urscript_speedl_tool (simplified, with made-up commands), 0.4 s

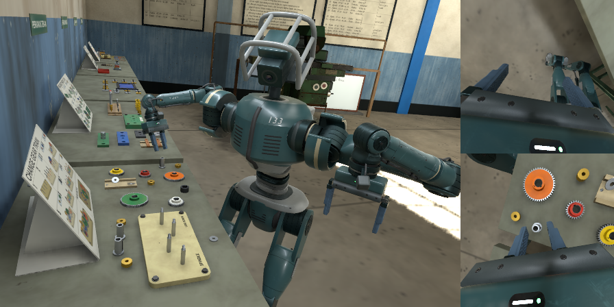R -262 509 1388, 33 90 -27, -64 0 -77, 38. L 340 399 710, 0 100 1, -83 0 56, 110. Base. Camera 607, 3 34 94, 100 -10 0

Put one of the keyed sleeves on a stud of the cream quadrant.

right: speedl(in_tool([-0.050, -0.028, 0.014, 0.00, 0.00, 0.02]), a=5)
right: rq_move(166)
left: speedl(in_tool([0.000, 0.000, 0.000, 0.00, 0.00, 0.00]), a=5)
left: rq_move(0)
set_base([0.000, 0.000, 0.000])
